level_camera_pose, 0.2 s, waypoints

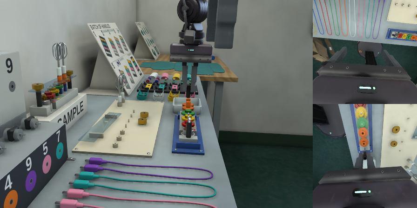R 95 180 762, 0 100 0, -100 0 10, 11. L 85 19 393, 0 100 0, 9 0 100, 110. Base. Camera 1082, 1 29 96, 100 -2 0
R524545441500600500400500510011 L521505348500600500509500600110 B500500500

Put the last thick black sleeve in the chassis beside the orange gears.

R524548441500600500400500510008
